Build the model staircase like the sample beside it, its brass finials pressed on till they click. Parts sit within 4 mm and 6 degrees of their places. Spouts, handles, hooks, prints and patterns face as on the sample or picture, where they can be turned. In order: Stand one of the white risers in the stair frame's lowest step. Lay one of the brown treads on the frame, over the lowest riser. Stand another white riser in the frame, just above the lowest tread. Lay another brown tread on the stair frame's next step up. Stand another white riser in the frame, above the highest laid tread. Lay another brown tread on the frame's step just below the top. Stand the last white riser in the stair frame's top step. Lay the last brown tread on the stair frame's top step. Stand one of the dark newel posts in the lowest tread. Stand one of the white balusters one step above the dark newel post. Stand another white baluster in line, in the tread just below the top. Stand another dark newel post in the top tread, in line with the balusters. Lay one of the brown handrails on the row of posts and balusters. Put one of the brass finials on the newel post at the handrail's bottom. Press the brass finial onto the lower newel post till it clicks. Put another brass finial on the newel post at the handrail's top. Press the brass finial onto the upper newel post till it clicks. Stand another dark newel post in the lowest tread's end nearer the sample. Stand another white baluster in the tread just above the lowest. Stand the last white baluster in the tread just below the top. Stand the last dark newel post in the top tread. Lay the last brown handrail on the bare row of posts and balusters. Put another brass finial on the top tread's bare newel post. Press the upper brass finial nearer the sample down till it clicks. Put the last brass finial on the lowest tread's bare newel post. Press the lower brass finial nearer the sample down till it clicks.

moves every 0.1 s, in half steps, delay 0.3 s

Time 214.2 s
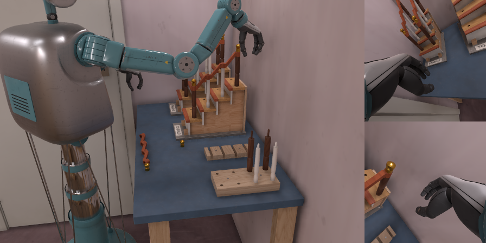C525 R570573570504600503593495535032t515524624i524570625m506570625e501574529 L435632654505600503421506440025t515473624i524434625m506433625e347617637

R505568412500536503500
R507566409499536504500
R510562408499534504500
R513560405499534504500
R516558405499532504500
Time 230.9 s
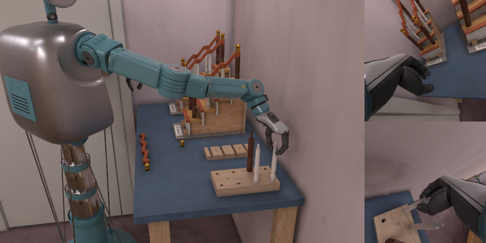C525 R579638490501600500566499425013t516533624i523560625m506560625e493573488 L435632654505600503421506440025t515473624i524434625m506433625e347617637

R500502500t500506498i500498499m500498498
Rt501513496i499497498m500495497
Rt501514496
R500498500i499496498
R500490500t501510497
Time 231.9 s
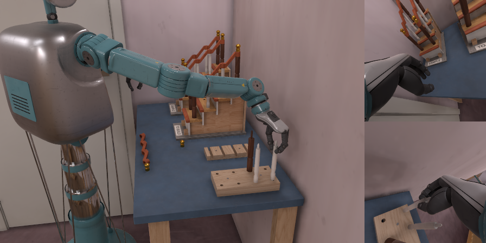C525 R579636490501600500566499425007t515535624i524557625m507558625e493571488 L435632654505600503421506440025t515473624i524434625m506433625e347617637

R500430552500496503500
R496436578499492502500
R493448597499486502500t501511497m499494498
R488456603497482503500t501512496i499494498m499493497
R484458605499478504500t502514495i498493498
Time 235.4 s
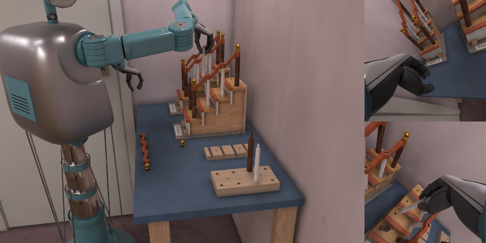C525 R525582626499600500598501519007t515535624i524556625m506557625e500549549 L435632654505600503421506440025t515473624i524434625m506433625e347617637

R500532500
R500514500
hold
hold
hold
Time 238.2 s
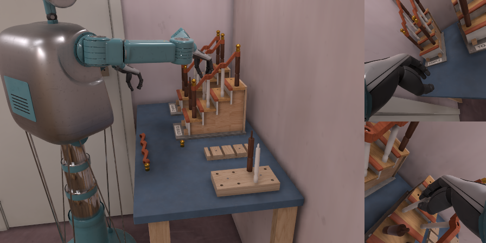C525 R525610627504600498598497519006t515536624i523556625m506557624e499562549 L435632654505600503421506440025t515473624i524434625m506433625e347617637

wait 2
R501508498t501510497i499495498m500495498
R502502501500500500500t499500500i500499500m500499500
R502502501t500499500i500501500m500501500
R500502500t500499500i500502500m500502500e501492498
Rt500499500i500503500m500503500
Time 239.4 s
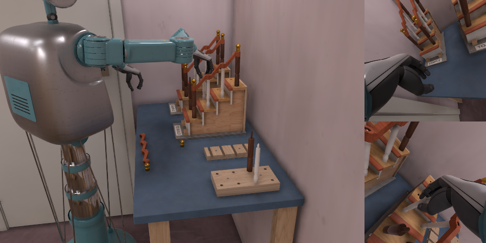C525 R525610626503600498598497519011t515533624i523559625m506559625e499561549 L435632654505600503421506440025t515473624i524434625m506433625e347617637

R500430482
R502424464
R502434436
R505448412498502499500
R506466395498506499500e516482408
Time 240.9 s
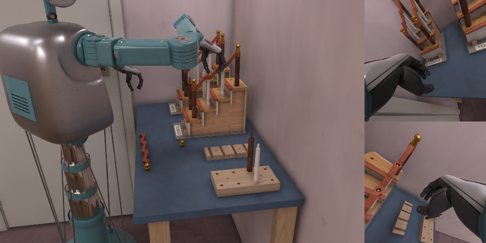C525 R533590571505600497599495487026t515527624i523567625m507567625e502554505 L435632654505600503421506440025t515473624i524434625m506433625e347616637

R544542406502532501500
R541540403503532500500
R538538401503532500500
R535536398503532503500
R532534398503532503500
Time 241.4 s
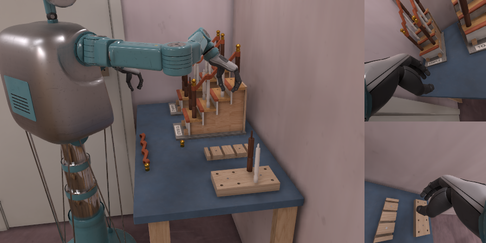C525 R546602546504600498591495459026t515527624i523567625m507567625e497555490 L435632654505600503421506440025t515473624i524434625m506433625e347616637

R531532397502530501500
R532532396502530501500
R531534397502526501500e482500472
R529536399502520501500e483502474
R527538402502512501500e484500476
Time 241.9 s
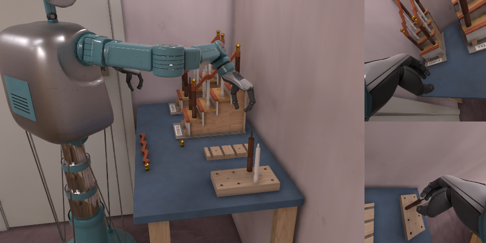C525 R555611519502600499575498434026t515527624i524567625m507567625e490554479 L435632654505600503421506440025t515473624i524434625m506433625e347616637

R524542407e484496481
R519546426500502500500e492500491
R513546448
R507536477
R502524494
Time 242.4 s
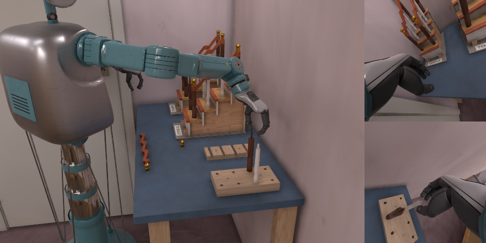C525 R562622493500600501566500425026t515527624i523567625m507567625e486553474 L435632654505600503421506440025t515473624i524434625m506433625e347617637

R500512500
hold
R500502500
hold
hold
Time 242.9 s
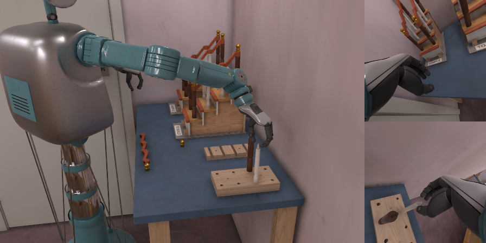C525 R563629488500600500566500425026t515527624i523567625m507567625e486554474 L435632654505600503421506440025t515473624i524434625m506433625e347617637

hold
R499508502
R499520502
R499532502
R499538502t501503500i500498500m500498500
R500534500t501505500i500496500m500496500
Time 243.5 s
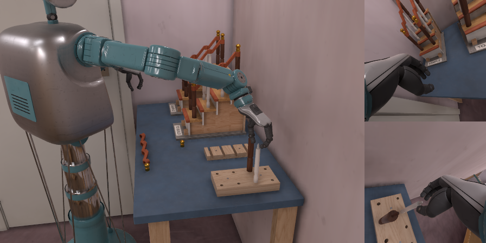C525 R563630489500600500566500425026t515527624i523567625m507567625e486554474 L435632654505600503421506440025t515473624i524434625m506433625e347617637

R500524500i500496500
R500512500t500504500i500495500m500496500
Rt500503500i500495500m500496500
R500502500498500499500t500503500i500495500
Rt500503500i500495500m500496500
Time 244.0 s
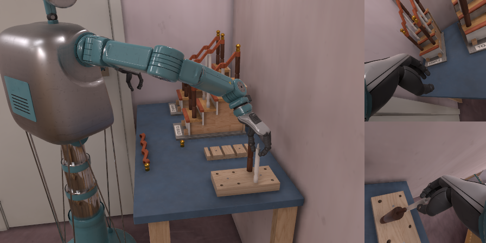C525 R563638489500600500566500425018t515531624i524563625m507564625e488556477 L435632654505600503421506440025t515473624i524434625m506433625e347617637

R500500500t500503500i500495500m500496500
Rt500499500i500495500m500496500
Rt500503499i500499499m499500500
Rt501509497i499497498m499498498
Rt501516495i499496498m499496498
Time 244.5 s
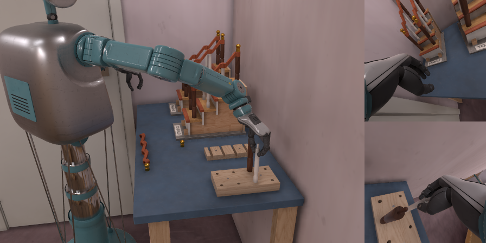C525 R563638489501600500566499425010t515533625i524557626m507559625e489556477 L435632654505600503421506440025t515473624i524434625m506433625e347617637

Rt502516495i499494498m500494497
R500498500t501509498i499495499m500496499
R500490500i499495498m500496498
R500480500
R500462500t501510497i499494498m500494498
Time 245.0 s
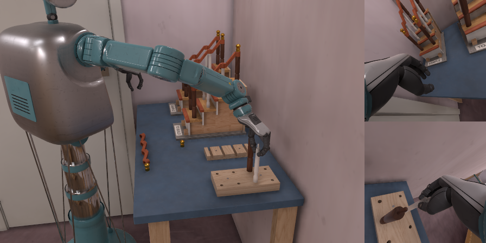C525 R563638489501600500566499425006t515537623i524556625m506559625e489556477 L435632654505600503421506440025t515473624i524434625m506433625e347617637

R500444500
R500428503
R502418504
R505406510500498500500
R508396518502496501500t501512496i498494498
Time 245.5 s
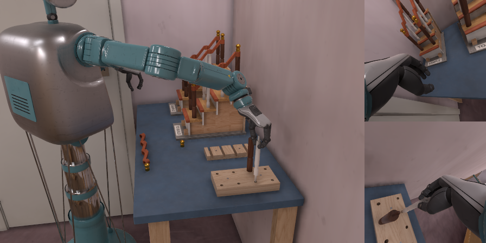C525 R563628489501600500566499425007t515536624i524556625m506558625e487554475 L435632654505600503421506440025t515473624i524434625m506433625e347617637

R512394529502492501500t502513496i498493498m500494497
R517398538500488500500t502514495i498492497m500493497
R522404551500486500500
R525410563500484500500t502515495
R525420575500480500500i498493497
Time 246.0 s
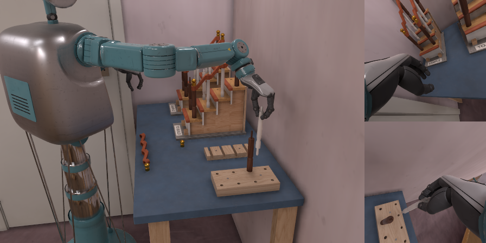C525 R565602494501600501569500428006t515536624i524555626m507558625e484552472 L435632654505600503421506440025t515473624i524434625m506433625e347617637

R523428583500478500500
R518436589500478500500
R511440594500478500500e533490563 Le500498500
R501440596498478499500
R493438594500478497500
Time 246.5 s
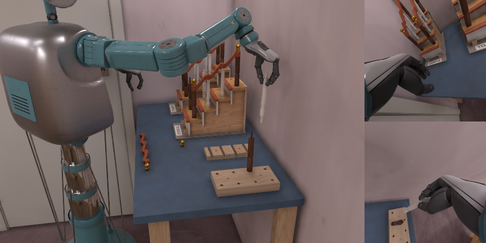C525 R571580512500600501580500441006t515536624i524555625m507558625e493552483 L435632654505600503421506440025t515473624i524434625m506433625e347617637

R483442593500478500500
R476444595502480501500
R469446594500480500500
R463448592500478500500
R458450591500478500500
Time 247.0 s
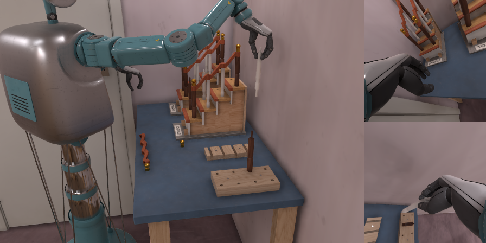C525 R569564537500600501591500458006t515536624i524555625m507558625e500549499 L435632654505600503421506440025t515473624i524434625m506433625e347617637

R454454593500480500500e504472551
R452458593500480500500
R449460593500480500500
R447464595500480500500
R449468596500480500500
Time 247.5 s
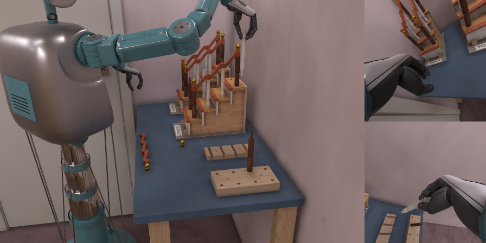C525 R559551562500600501597500476006t515536624i524555625m507558625e503543514 L435632654505600503421506440025t515473624i524434625m506433625e347617637

R452476599502480501500e490472560
R456484602502480501500e486468559
R462490605500480500500
R471500607500480500500t503514495m499492496
R481516608500480500500
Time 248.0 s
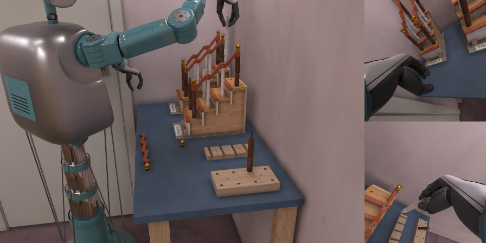C525 R546543588500600501600500494006t515536624i524555625m507558625e502537530 L435632654505600503421506440025t515473624i524434625m506433625e347617637

R492534604501482498500
R501556591501484498500
R506578576500486500500
R510594556500490500500
R509604539501492498500e509548505
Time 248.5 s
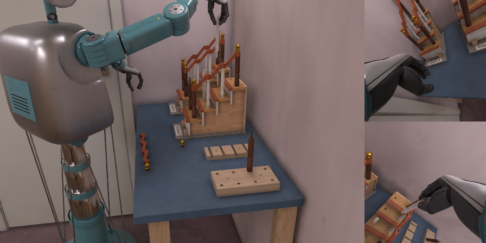C525 R540547616500600501599500512006t516536624i524555625m506558625e496533550 L435632654505600503421506440025t515473624i524434625m506433625e347617637

R505606525e514552493
R503604515e511556494
R503590508e508552494
R502572504
R500548500
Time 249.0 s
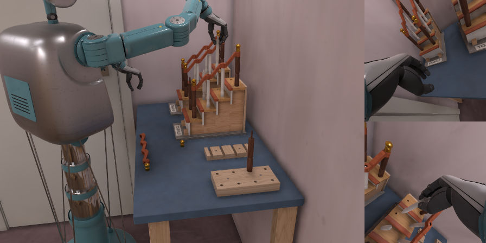C525 R541573628500600500598500519006t516536624i524555625m506558625e496545556 L435632654505600503421506440025t515473624i524434625m506433625e347617637

R498530499
R500514500
hold
hold
hold
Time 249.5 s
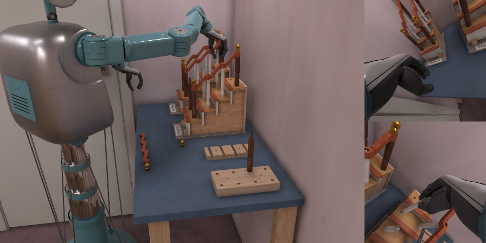C525 R542588628500600501598500519006t516536624i524555625m506558625e498554554 L435632654505600503421506440025t515473624i524434625m506433625e347617637

hold
R504502501
R507508501
R506514502
R503516503
R502516501
R500514500
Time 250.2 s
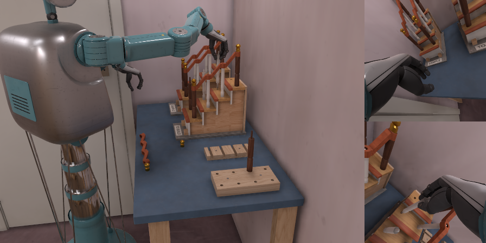C525 R543589629500600501598500519006t516536624i524555625m506558625e497555554 L435632654505600503421506440025t515473624i524434625m506433625e347617637

hold
hold
hold
R496508499501500498500t502517494i498491497m499491496
R494514498501500496500t503519493i498490496m499490495
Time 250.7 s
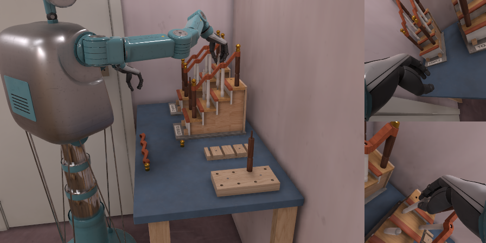C525 R543592629500600501598499519006t516536624i524555625m506558625e497556554 L435632654505600503421506440025t515473624i524434625m506433625e347617637

R494520498
R496522499500500497500
R498526499
R500526500499500502500
R501522498
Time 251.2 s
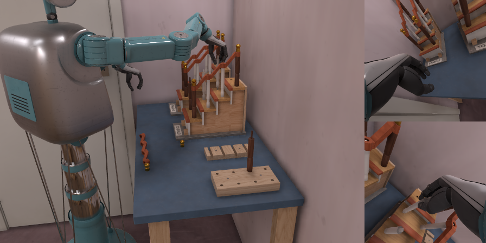C525 R542595629503600501598497519005t515536624i524555625m506558625e498558553 L435632654505600503421506440025t515473624i524434625m506433625e347617637

R500520500
R501520498
hold
hold
hold
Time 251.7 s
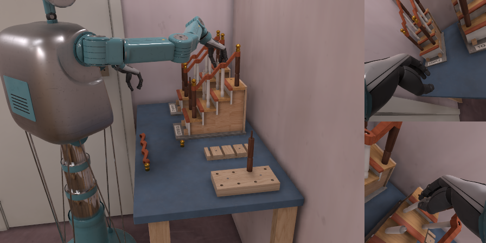C525 R542598629503600501598497519005t516536624i524555625m506557624e498560553 L435632654505600503421506440025t515473624i524434625m506433625e347617637

hold
R500510500t501510497i498495498m500495498
R500500500500500500500t500499500i500499500m500499500
Ri500501500m500501500
R500500500t500499500i500501500m500502500
Rt500499500i500502500m500502500
Rt500501500i500499500m500499500
R502492501t500495500i500506500m500505500
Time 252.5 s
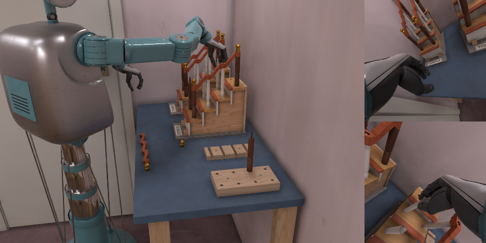C525 R542598629503600501598497519008t515534624i524555625m506558625e498560552 L435632654505600503421506440025t515473624i524434625m506433625e347617637

R502480501t500493500i501511499m500509500
R500462500t500492500i499512499m501510500
R498448499500498500500t500496500i499506500m501504500
R500442500500488500500m501500501
R498446499500476500500i500499501
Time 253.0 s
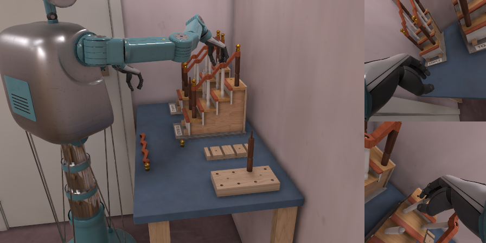C525 R542595629503600501598497519020t515530624i525563625m506565625e498559553 L435632654505600503421506440025t515473624i524434625m506433625e347617637

R500450497501462498500e512478468
R500452494501452498500e514478459
R497452492503444500500
R494454489503440500500
R492454485503440500500
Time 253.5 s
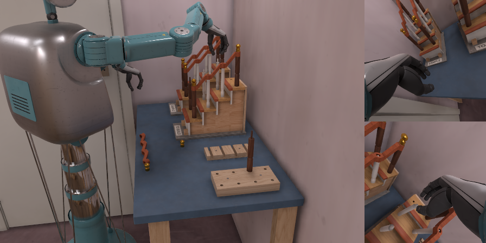C525 R542581628503600502592496539026t515527624i524567626m507567626e499554550 L435632654505600503421506440025t515473624i524434625m506433625e347617637

R490460478501440498500
R486470467501440498500
R481480460500440500500
R481484457500438500500
R481484457502438501500
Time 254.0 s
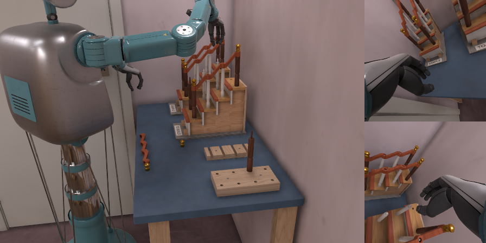C525 R539569624502600506558494581026t515527624i524567626m507567626e502551540 L435632654505600503421506440025t515473624i524434625m506433625e347617638

R483478462502442501500
R485474466500448500500
R485468468500456500500
R485466471499468502500
R488472477499482502500
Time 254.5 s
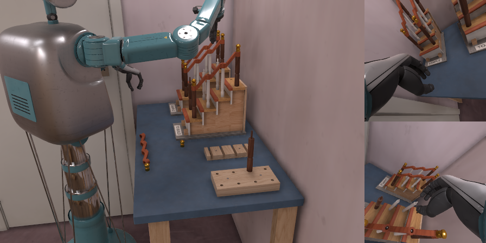C525 R534564613499600507508493599026t515527624i524567626m507567626e504551532 L435632654505600503421506440025t515473624i524434625m506433625e347617638

R492480485
hold
R500498497
hold
hold
